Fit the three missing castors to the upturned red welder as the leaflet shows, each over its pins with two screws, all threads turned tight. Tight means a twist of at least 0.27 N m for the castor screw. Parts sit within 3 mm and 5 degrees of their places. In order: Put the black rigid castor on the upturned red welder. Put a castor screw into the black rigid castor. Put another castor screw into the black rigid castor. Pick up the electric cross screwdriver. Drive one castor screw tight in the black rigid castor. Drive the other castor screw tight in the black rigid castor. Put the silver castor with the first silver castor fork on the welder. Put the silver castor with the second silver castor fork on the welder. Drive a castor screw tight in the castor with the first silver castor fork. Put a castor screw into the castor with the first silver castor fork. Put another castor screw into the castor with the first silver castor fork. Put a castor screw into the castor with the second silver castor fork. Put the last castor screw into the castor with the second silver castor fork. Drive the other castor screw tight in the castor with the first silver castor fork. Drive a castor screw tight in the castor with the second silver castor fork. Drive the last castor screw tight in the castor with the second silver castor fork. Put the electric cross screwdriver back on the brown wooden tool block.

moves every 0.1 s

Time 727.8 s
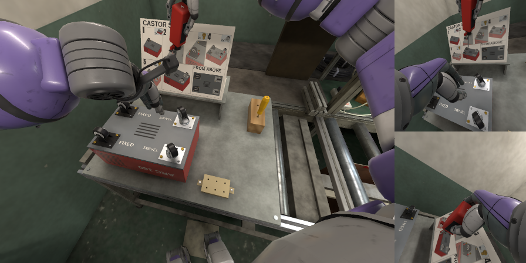C553 R490539381471594520422465553035t519520625i524571625m507570625r490544556e579521315 L478565323524597511535502406017t515469624i521437625m504437626r487436621e403526273 E483553

L511461515509511489500
L512464511509513490500
L513466506509514490500
L514471502508514491500
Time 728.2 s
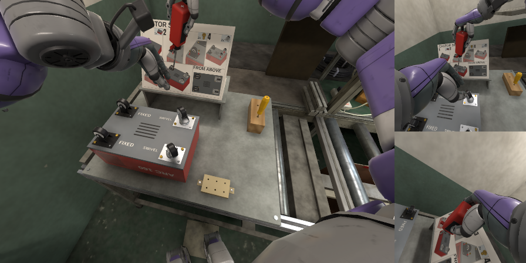C553 R490539381471594520422465553035t519520625i524571625m507570625r490544556e579521315 L484549327540590517517511402017t515469624i521437625m504437626r487436621e399525269 E483553

L514474499508514492500
L515475497509514492500
L514478494509513492500
L514479492510514492500e493503491
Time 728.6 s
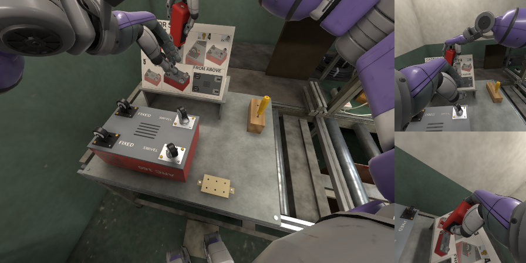C553 R490539381471594520422465553035t519520625i524571625m507570625r490544556e579521315 L491538325554582518498523403017t515469624i521437625m504437626r487436621e397526267 E483553

L514481490510514492500
L513483489510513492500
L513485488510513492500
L513485486511513492500
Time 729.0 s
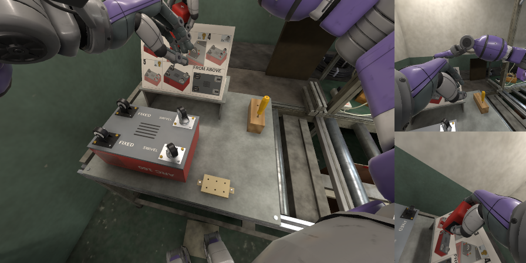C553 R490539382471594519422465553035t519520625i524571625m507570625r490544556e579521315 L497530320567572518482539410017t515469624i521437625m504437626r487436621e394529263 E483553

R502501496499500499500 L512486485512512492500
R505505488497500496500 L510488485512510491500
R509510479494500493500 L508489484512510490500
R512514471492500491500 L506489484513509490500
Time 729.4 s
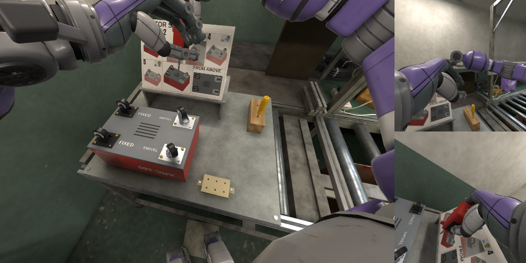C553 R493543375478597514420474554035t519520625i524571625m507570625r490544556e581521314 L502524314579559519476558422017t515469624i521437625m504437626r487436621e392535260 E483553

R511513473492500492500 L504492486510507492500
R506506485 L502497493505503495500
hold
L500500501500500500500
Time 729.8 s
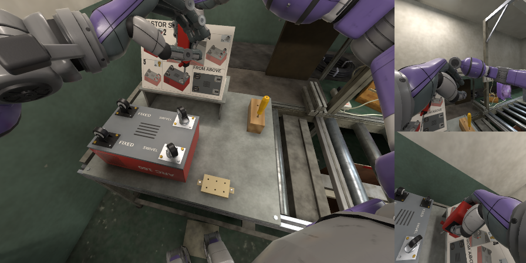C553 R496546369483598508419482556035t519520625i524571625m507570625r490544556e584520312 L503523311583552520476565427017t515469624i521437625m504437626r487436621e392540258 E483553

hold
L500500500
hold
R501500498499499499500 L500500499500500499500
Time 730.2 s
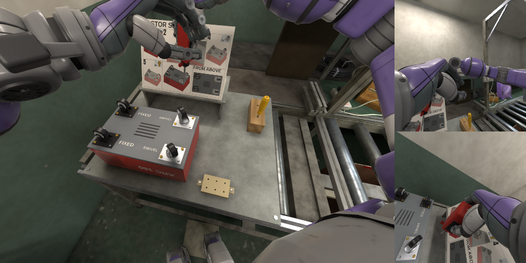C553 R496545369483598508419482556035t519520625i524571625m507570625r490544556e584520312 L503523311583553520476565427017t515469624i521437625m504437626r487436621e392540258 E483553

R506508486496499495500 L497500497505500495500
R511517472492500491500 L493499496510500491500
R511526472492500491500e510501495 L486503499512497489500
R507533480495500494500e508505496 L478510504511492489500
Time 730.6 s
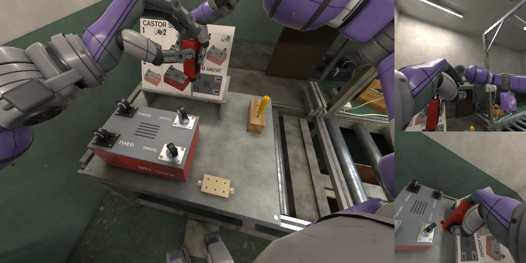C553 R500555359494600499417496556035t519520625i524571625m507570625r490544556e586520311 L498523311588538529488577437017t515469624i521437625m504437626r487436621e392551252 E483553

R503535490497500497500e505510498 L470520510508487492500
R501529496 L466526514505484496500
R500525498 L463530514503482500500
R500518499 L463530513501482503500
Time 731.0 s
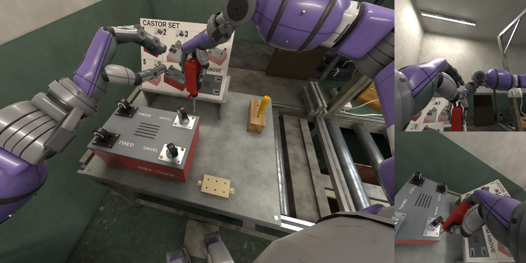C553 R500567357496600497417498556035t519520625i524571625m507570625r490544556e588525310 L483534317579532552505581442017t515469624i521437625m504437626r487436621e395569236 E483553

R500510499 L463530511500483506500
R500504500 L462529509498484508500
L462526507497484510500
L462525506497485511500
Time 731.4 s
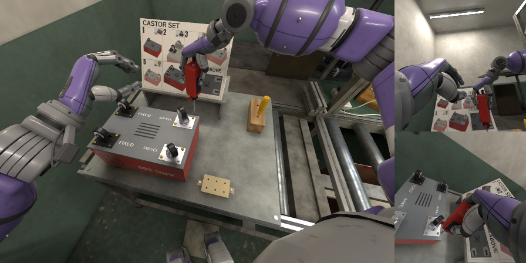C553 R500569357496600497417498556035t519520625i524571625m507570625r490544556e588526310 L466546322560542568509581442017t515469624i521437625m504437626r487436621e394572223 E483553

L461523504497485511500
L459520502496485511500e491488478
L458517500495486512500
L457515499495486512500
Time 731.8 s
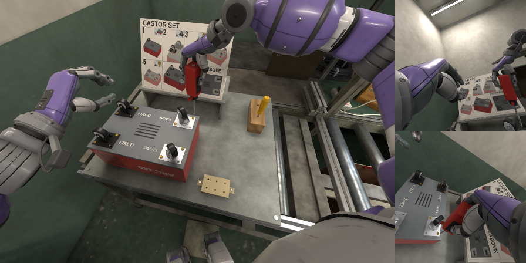C553 R500569357496600497417498556035t519520625i524571625m507570625r490544556e588526310 L447555323536555575508579439017t515469624i521437625m504437626r487436621e390567213 E483553

L457513498494486511500
L458512498494487511500
L459512499494488511500
L459512500494488511500
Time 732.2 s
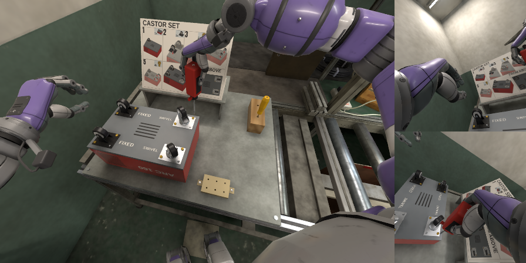C553 R500569357496600497417498556035t519520625i524571625m507570625r490544556e588526310 L427561322512566574507574433017t515469624i521437625m504437626r487436621e386559206 E483553

L465510500495489510500e494485494
L470509500496490508500e496488497
L476508500497492506500
L482506500498495505500
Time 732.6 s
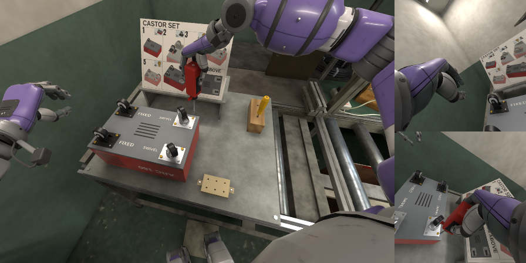C553 R500570357496600497417498556035t519520625i524571625m507570625r490544556e588526310 L414565323495570571508571430017t515469624i521437625m504437626r487436621e384554204 E483553

L490503500498497503500
hold
L500499500
hold
L500500500
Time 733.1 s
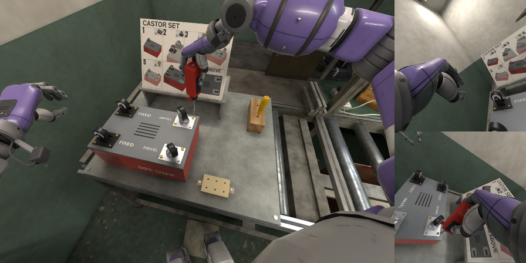C553 R500570357496600497417498556035t519520625i524571625m507570625r490544556e588526310 L412566323492571570508571430017t515469624i521437625m504437626r487436621e384553204 E483553

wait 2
R500499499
R498501497
R496504495
R496505496t502541484i498481495
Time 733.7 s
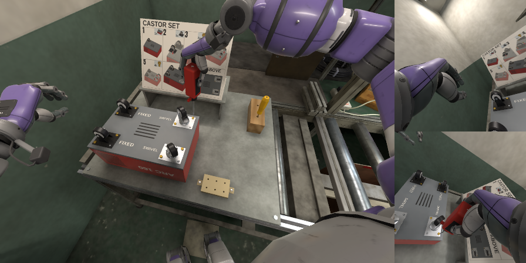C553 R499571356496600497417498556035t519520625i524571625m507570625r490544556e588527310 L412566323492571570508571430017t515469624i521437625m504437626r487436621e384553204 E483553

R498505498
R500505499
R501505500
R501504500
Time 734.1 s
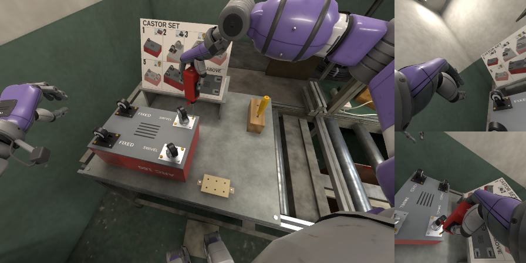C553 R499573355496600497417498556035t519520624i524571626m507570625r490544556e588528310 L412566323492571570508571430017t515469624i521437625m504437626r487436621e384553204 E483553

R500505500
R500506500500500500500
hold
hold
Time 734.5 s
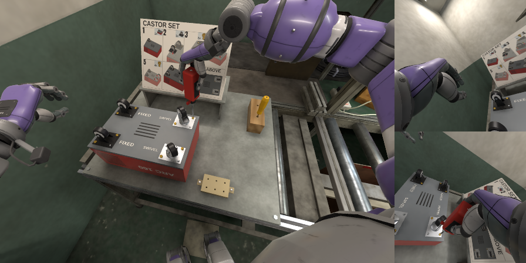C553 R499573356495600497417497556035t519520624i524571626m507570625r490544556e588528310 L412566323492571570508571430017t515469624i521437625m504437626r487436621e384553205 E483553

hold
hold
hold
hold
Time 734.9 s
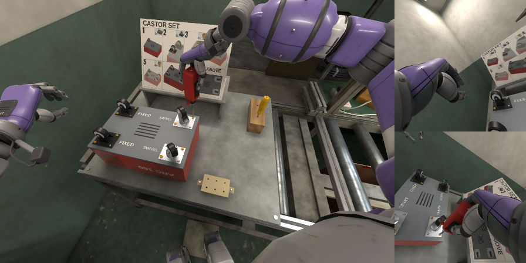C553 R499573356495600497417498556035t519520624i524571626m507570625r490544556e588528310 L412566323492571570508571430017t515469624i521437625m504437626r487436621e384553205 E483553

hold
hold
hold
hold
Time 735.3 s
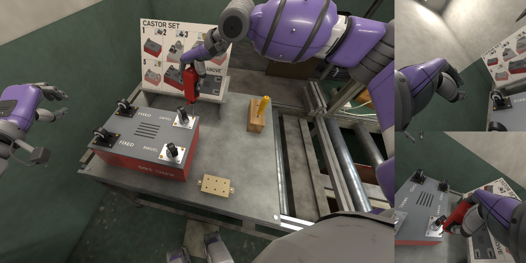C553 R499573356495600497417498556035t519520624i524571626m507570625r490544556e588528310 L412566323492571570508571430017t515469624i521437625m504437626r487436621e384553205 E483553

hold
hold
hold
R501505500
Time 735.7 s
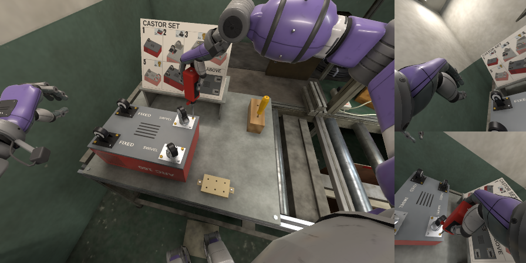C553 R499574356495600497417498556035t519520624i524571626m507570625r490544556e588528310 L412566323492571570508571430017t515469624i521437625m504437626r487436621e384553205 E483553

hold
hold
hold
R501505499
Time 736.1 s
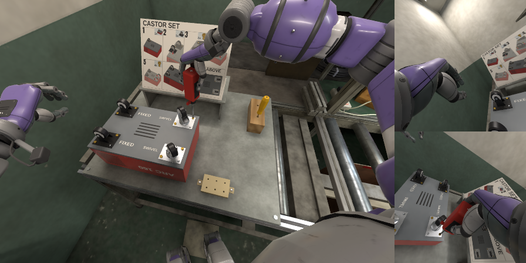C553 R499574356495600497417498556035t519520624i524571626m507570625r490544556e588528310 L412566323492571570508571430017t515469624i521437625m504437626r487436621e384553205 E483553

hold
hold
R500506500
hold
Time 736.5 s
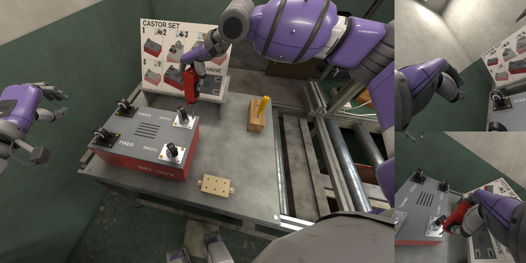C553 R499574356495600497417497556035t519520624i524571626m507570625r490544556e588528310 L412566323492571570508571430017t515469624i521437625m504437626r487436621e384553205 E483553

hold
R501505500499501500500
R501506500
hold
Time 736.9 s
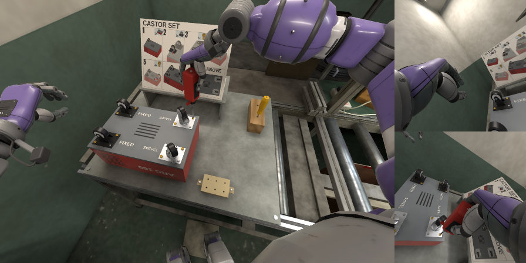C553 R499574356495600497418497557035t519520624i524571626m507570625r490544556e588528310 L412566323492571570508571430017t515469624i521437625m504437626r487436621e384553205 E483553

hold
R501505499500501499500
hold
R501506500
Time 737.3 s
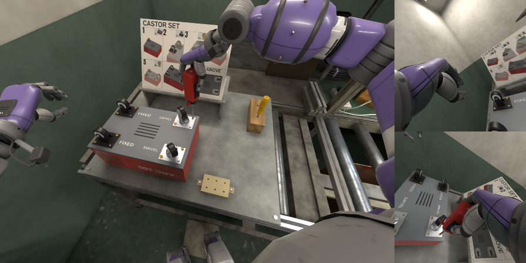C553 R499574356495600497418498558035t519520624i524571626m507570625r490544556e588528310 L412566323492571570508571430017t515469624i521437625m504437626r487436621e384553205 E483553

hold
hold
hold
hold
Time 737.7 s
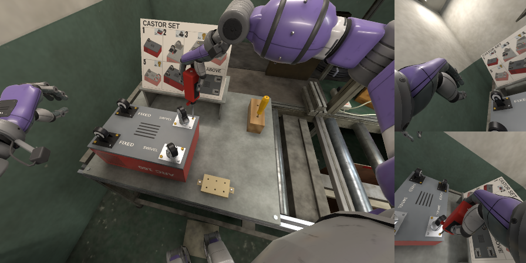C553 R499574356495600497418498558035t519520624i524571626m507570625r490544556e588528310 L412566323492571570508571430017t515469624i521437625m504437626r487436621e384553205 E483553

hold
R501506499499501500500
hold
hold
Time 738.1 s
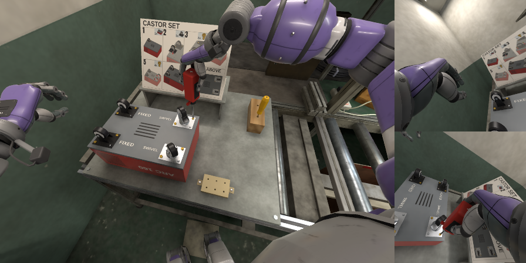C553 R499574356495600497419497558035t519520624i524571626m507570625r490544556e588529310 L412565323492571570508571430017t515469624i521437625m504437626r487436621e384553205 E483553

hold
R500506500500501499500
hold
hold
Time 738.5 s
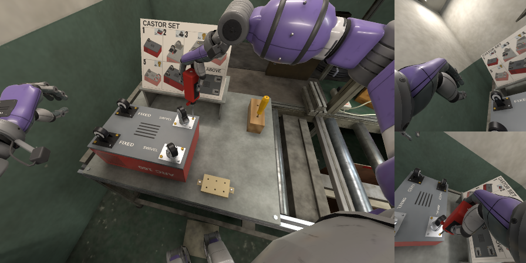C553 R499574356495600497419498559035t519520624i524571626m507570625r490544556e588529310 L412565323492571570508571430017t515469624i521437625m504437626r487436621e384553205 E483553

hold
hold
R501505499
hold
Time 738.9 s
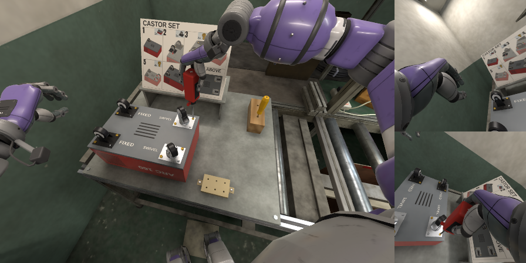C553 R499575356495600497419498559035t516521624i525571626m507571626r490544556e588529310 L412565323492571570508571430017t515469624i521437625m504437626r487436621e384553205 E483553

R501506500t506540484m498478491
hold
R501506500499502500500t511540485
hold
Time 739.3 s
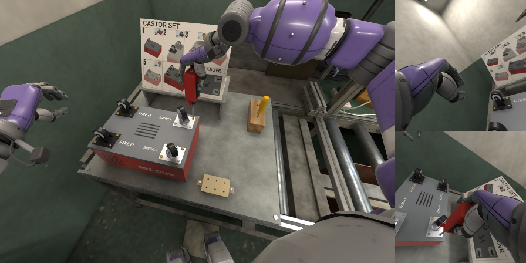C553 R498575355495600497419497558035t510520624i525569625m507572626r489544556e588529310 L412565323492571570508571430017t515469624i521437625m504437626r487436621e384553205 E483553

R502506501500502499500t515541484i497484495
R500499501500500500500
Rt517542484m497476491
R500500501501502500500
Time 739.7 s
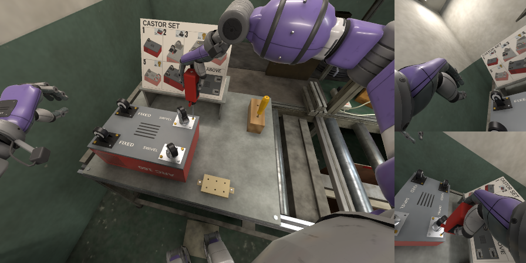C553 R498574355494600496418498557035t510520624i525569625m507572626r489544556e588529310 L412565323492571570508571430017t515469624i521437625m504437626r487436621e384553204 E484553

Rt518542483i496483495
hold
R500500501501498500500t519536487i497487496m499481493
R500500502501491500500t517527493i498491498m499485495
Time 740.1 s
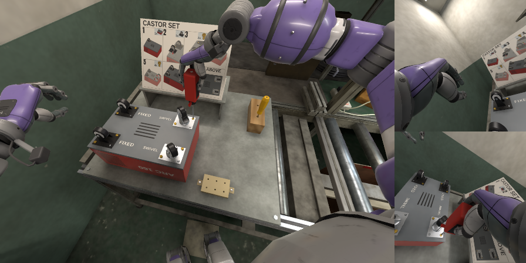C553 R498575355494600496416497554036t511520624i524569626m506572626r489544556e588529310 L412565323492571570508571430017t515469624i521437625m504437626r487436621e384553205 E483553

R500500502500485499500t513520495i499493498m499488496
R499500502500483499500t509516497i499494499m499490497
R498500502500483500500t506513498m499492498
R498500501500483500500t503512498i499494499m500493498
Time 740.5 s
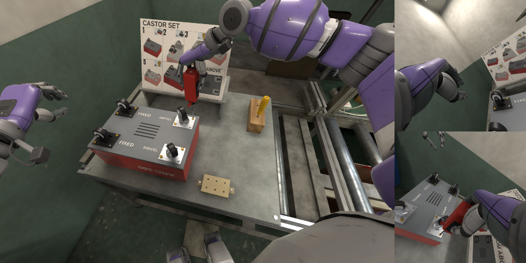C553 R498575356496600495405498531037t519519624i524572626m505570626r490544556e585531312 L412565323492571570508571430017t515469624i521437625m504437626r487436621e384553204 E483553

R499500500500487500500t500510499i499494499m500495499
R499500500500493500500t498509499i499495499m501496499r500499501
Rt498509499m500497499
Rt498508499r500499502
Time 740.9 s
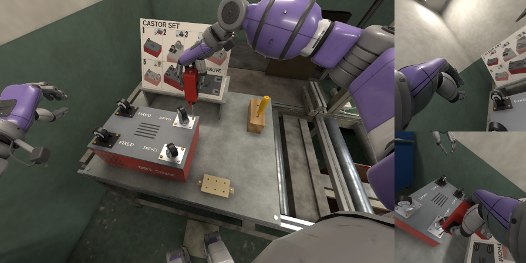C553 R498574356497600494402498518038t519518625i523572626m506570626r490543556e582532313 L412565323492571570508571430017t515469624i521437625m504437626r487436621e384553204 E483553

Ri500496499
Rt500518496i500492498m500493497r500499502
Rt501531491i499486496m500486495
Rt503542484i498479494m500481492
Rm500480492r500501498
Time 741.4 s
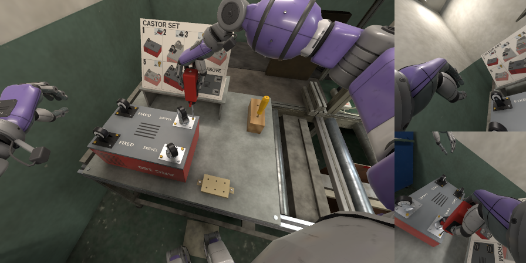C553 R498575356497600494402498518036t518520624i524571626m506570625r490542559e582532313 L412565323492571570508571430017t515469624i521437625m504437626r487436621e384553204 E483553

R500499500500499500500
R500499500500495500500t502540485m499480492
R499493500500492500500
R499485500499491500500
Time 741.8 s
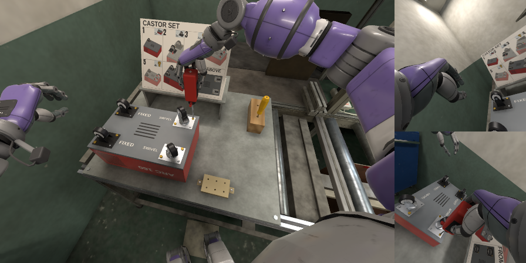C553 R498574356497600494401498512035t519520625i524571626m506570625r490543557e581532313 L412566323492571570508571430017t515469624i521437625m504437626r487436621e384553204 E483553

R499470501500493501500e493486504
R500457502e494479503
R497454500500502500500e495479502
R491464496500507499500e496482502
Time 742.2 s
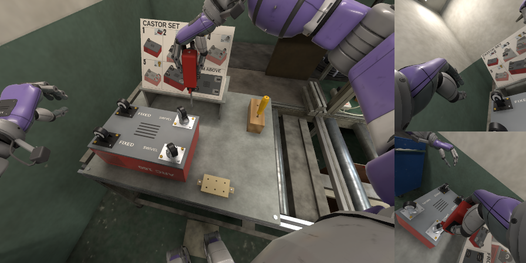C553 R497558357497600494400497507035t519520625i524571626m506570625r490543557e578525315 L412565323492571570508571430017t515469624i521437625m504437626r487436621e384553205 E483553

R485478492501511499500e499486501
R479489487502515499500
R477496485502518500500
R475498484502519500500
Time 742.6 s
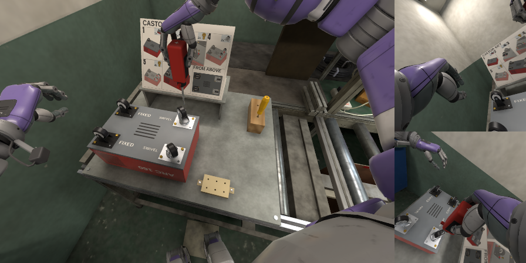C553 R489552351497600497404498528035t519520625i524571626m506570625r490543557e578519315 L412565323492571570508571430017t515469624i521437625m504437626r487436621e384553204 E483553

R477504486501517500500
R480515488501515500500
R487525493501511500500
R495530497e498509501
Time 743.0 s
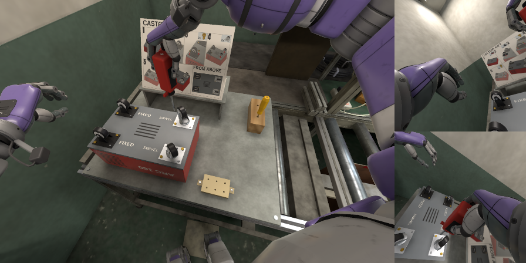C553 R480558347497600499413498549035t519520625i524571626m506570625r490543557e575519316 L412565323492571570508571430017t515469624i521437625m504437626r487436621e384553204 E483553

R500530500
R501524501
R501515501
R500506500
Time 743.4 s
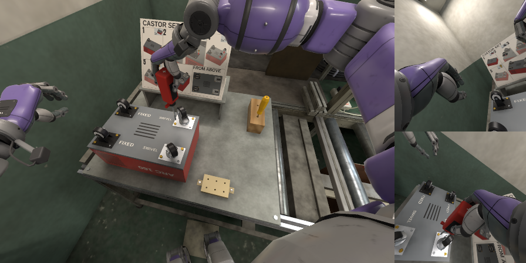C553 R480569347497600499413498549035t519520625i524571626m506570625r490543557e575524316 L412566323492571570508571430017t515469624i521437625m504437626r487436621e384553204 E483553

hold
hold
hold
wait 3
R501500501499500501500
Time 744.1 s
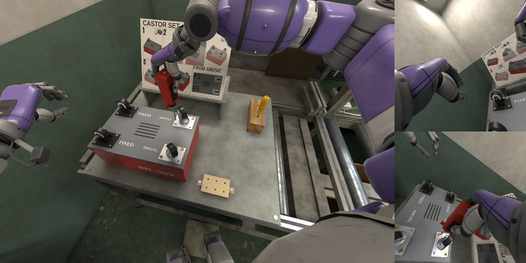C553 R480569347497600499413498549035t519520625i524571626m506570625r490543557e575524316 L412566323492571570508571430017t515469624i521437625m504437626r487436621e384553204 E483553

R502503503497500503500
R502505503497500503500
R501505502
R500504500
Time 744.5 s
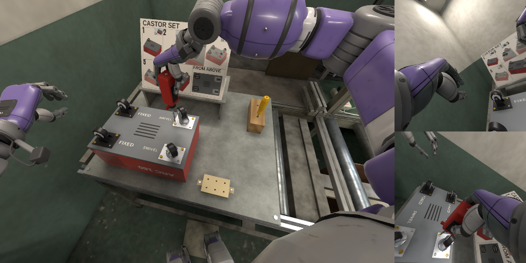C553 R481572348494600496413497549035t519520625i524571626m506570625r490543557e576526316 L412566323492571570508571430017t515469624i521437625m504437626r487436621e384553204 E483553

R500505499
R500505500
R501505500
R501506500
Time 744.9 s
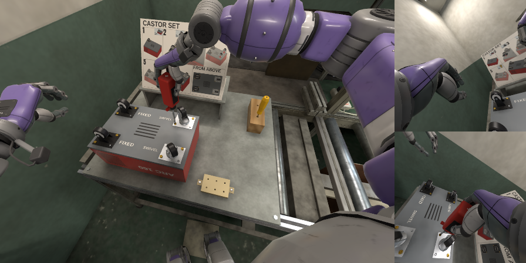C553 R481573348494600497413496549035t519520625i524571626m506570625r490543557e576527316 L412565323492571570508571430017t515469624i521437625m504437626r487436621e384553205 E483553

hold
hold
R500506500
hold
